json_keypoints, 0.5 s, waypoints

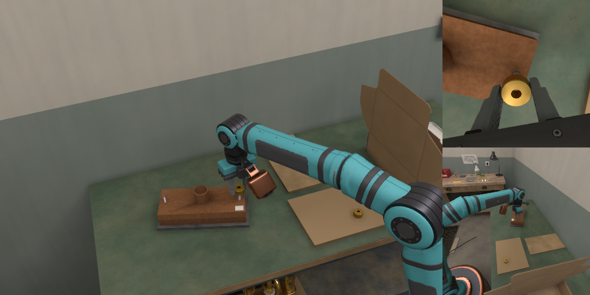R 762 165 113, 0 0 -100, -12 -99 0, 37. Base. Camera -183 754 1138, 69 -39 -61, -55 -83 -8
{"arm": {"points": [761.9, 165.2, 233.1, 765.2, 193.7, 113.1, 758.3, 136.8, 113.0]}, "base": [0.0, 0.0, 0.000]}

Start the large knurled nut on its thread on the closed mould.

{"arm": {"points": [765.2, 164.0, 223.3, 768.0, 187.9, 103.3, 762.2, 140.1, 103.3]}, "base": [-0.1, 0.0, 0.000]}
